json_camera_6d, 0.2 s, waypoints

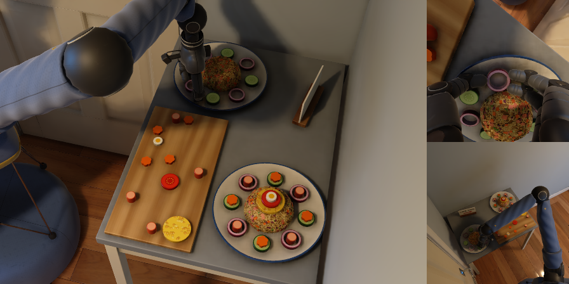R -59 -159 1574, -2 58 81, -26 -79 56, 37, tips 0 -31 158, 15 28 159, -15 29 160. Base. Camera 1181, 2 -60 -80
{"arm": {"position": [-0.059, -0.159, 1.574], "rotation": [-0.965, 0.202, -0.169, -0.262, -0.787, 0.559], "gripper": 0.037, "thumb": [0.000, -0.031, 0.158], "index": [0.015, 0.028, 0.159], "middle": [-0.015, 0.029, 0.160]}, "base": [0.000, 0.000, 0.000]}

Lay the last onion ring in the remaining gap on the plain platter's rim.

{"arm": {"position": [-0.059, -0.160, 1.573], "rotation": [-0.965, 0.202, -0.169, -0.262, -0.787, 0.559], "gripper": 0.035, "thumb": [0.000, -0.030, 0.158], "index": [0.015, 0.027, 0.159], "middle": [-0.015, 0.028, 0.160]}, "base": [0.000, 0.000, 0.000]}
